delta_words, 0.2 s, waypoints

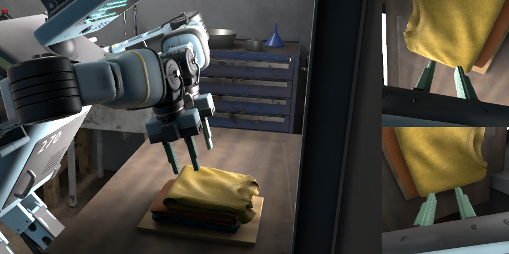R -6 420 955, 28 96 -4, 94 -28 -20, 36. L 27 421 1084, 27 96 -7, -94 28 18, 36. Base. Camera 575, 0 32 95, 100 -1 0

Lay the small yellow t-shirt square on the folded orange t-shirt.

R left 27 down 15 away 8 tipright 2 close 3 L left 27 down 15 away 4 tipnear 1 tipright 2 close 3 B500500500
